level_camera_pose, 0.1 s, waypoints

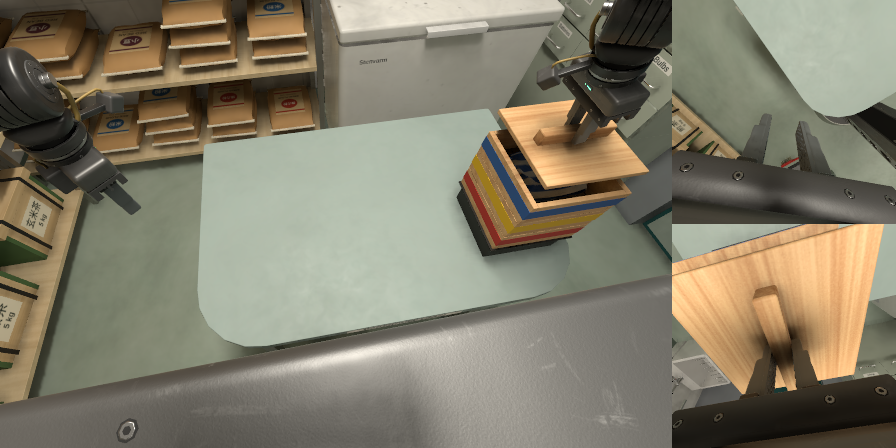R 428 400 416, 25 97 5, -17 -1 98, 20. L -350 425 286, 1 100 1, 77 0 -63, 31. Camera 687, 0 87 49, 100 0 0
R607600354525597505483499598020 L412606321501600501577500437031

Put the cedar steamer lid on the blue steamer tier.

R607600354525597505483499598009
